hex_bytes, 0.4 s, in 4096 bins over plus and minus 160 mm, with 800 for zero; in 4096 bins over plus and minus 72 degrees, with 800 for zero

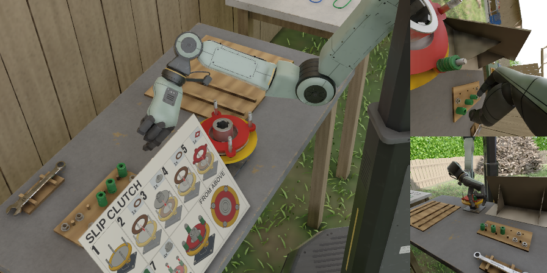R -216 1017 1071, -61 79 -3, 4 -1 -100, 23, tips 19 26 149, 20 85 150, 8 52 89, -13 49 79. Base. Camera 1149, -4 69 72, 100 6 0

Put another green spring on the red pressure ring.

69A850B157C67FE799CBA800800800800800800800800800800800800800800800
